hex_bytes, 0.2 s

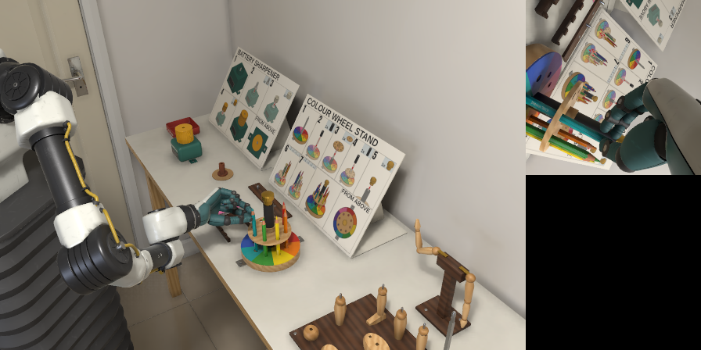R -78 808 1045, 97 22 -2, 2 0 100, 5, tips 15 36 124, 24 56 125, 6 57 125, -10 40 66, -22 39 60. Base. Camera 1746, -3 55 83, 100 5 0

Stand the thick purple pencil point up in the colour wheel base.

80381B80D800800800F2C800800800800800800800800800800800800800800800800800800
